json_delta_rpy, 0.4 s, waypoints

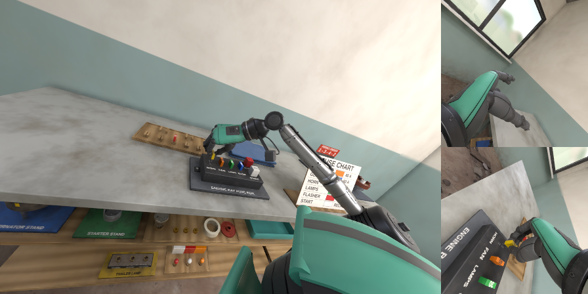R 425 -487 853, 32 -31 -89, 70 71 1, 2, tips 14 38 123, 24 55 125, 6 55 125, -10 42 56, -22 41 51. L 567 78 998, 77 -64 -2, -63 -75 -20, 96, tips 15 12 123, 24 -105 124, 6 -106 125, -10 -40 66, -21 -39 60. Base. Head -59 14. Camera 237 -81 1093, 35 -84 -42, -78 -51 35

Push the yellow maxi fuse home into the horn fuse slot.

{"right": {"position": {"x": -1.2, "y": -1.6, "z": -2.5}, "rotation": {"roll": 3.2, "pitch": -2.1, "yaw": 0.5}, "grip": 0.00, "thumb": {"thumb_x": 7.2, "thumb_y": 40.9, "thumb_z": -24.9}, "index": {"index_x": -5.5, "index_y": -22.3, "index_z": -11.2}, "middle": {"middle_x": -1.0, "middle_y": -21.1, "middle_z": -13.0}, "ring": {"ring_x": 0.3, "ring_y": -0.1, "ring_z": 0.0}, "little": {"little_x": 0.7, "little_y": -0.8, "little_z": 0.7}}, "left": {"position": {"x": 0.0, "y": 0.1, "z": -0.2}, "thumb": {"thumb_x": 0.0, "thumb_y": -0.3, "thumb_z": 0.1}, "index": {"index_x": -0.8, "index_y": -0.3, "index_z": -0.1}, "ring": {"ring_x": -0.4, "ring_y": -0.6, "ring_z": 0.1}, "little": {"little_x": -0.1, "little_y": 0.7, "little_z": 0.6}}, "base": {"forward": -0.1, "left": 0.1, "turn_left": 0.0}}
